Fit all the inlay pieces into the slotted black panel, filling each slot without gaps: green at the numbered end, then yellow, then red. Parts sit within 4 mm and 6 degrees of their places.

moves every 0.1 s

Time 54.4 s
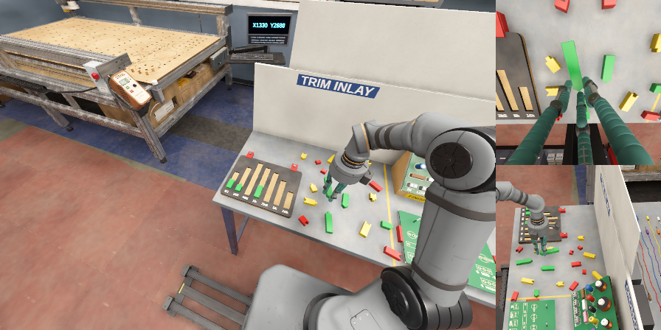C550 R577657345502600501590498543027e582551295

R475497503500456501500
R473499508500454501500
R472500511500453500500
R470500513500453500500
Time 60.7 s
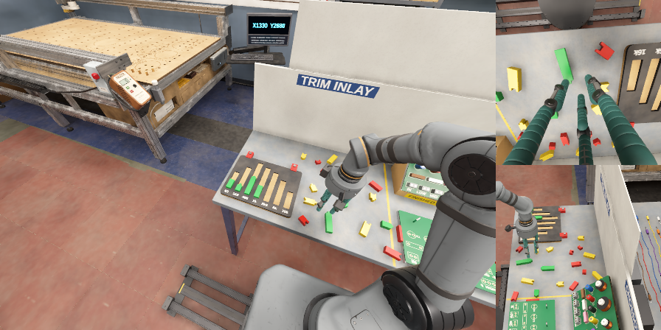C550 R573660332498600500405499470040e581547287

R513506493
R506504497
R502502499
R500501500
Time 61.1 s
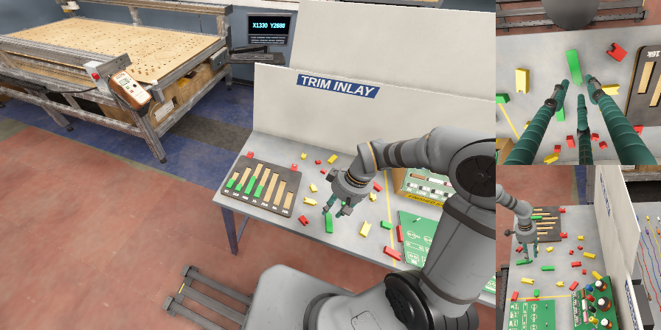C550 R576661329499600500405499470040e583548286

hold
hold
R500502500500499499500
R500504500
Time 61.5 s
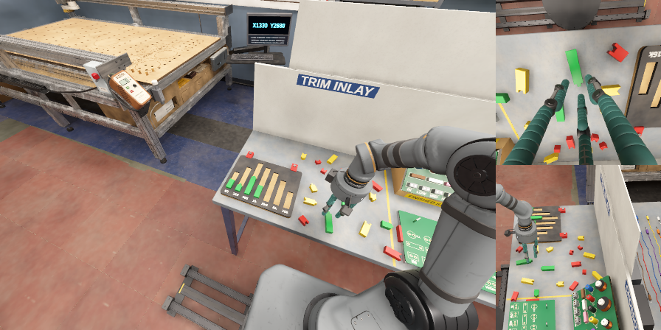C550 R576662330500600500405500469040e582548286

R500507500e501506501
R500510500e501507503
R500510499e499504507
R500508500e499502507
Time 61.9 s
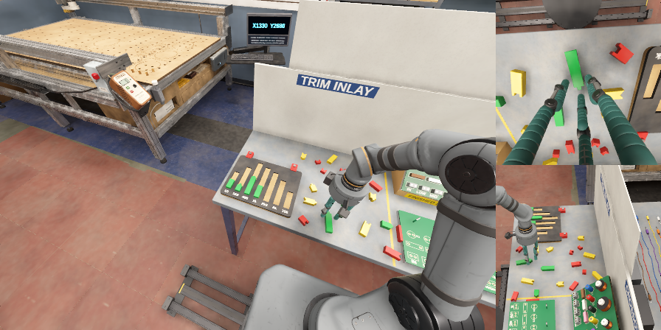C550 R576666329500600499405500469040e582550288

R500505501e500502503
R500503500
hold
hold
